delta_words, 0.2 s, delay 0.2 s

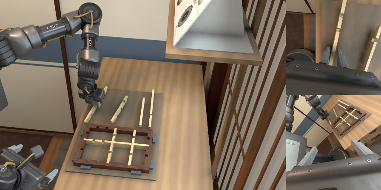R -272 691 553, 10 59 80, 84 38 -39, 110. L -194 982 1135, 9 94 33, 96 0 -27, 22. Base. Camera 1804, 2 63 78, 100 -3 0

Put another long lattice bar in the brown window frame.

R right 0 tipaway 0 L right 0 tipaway 0 close 22 B500500500
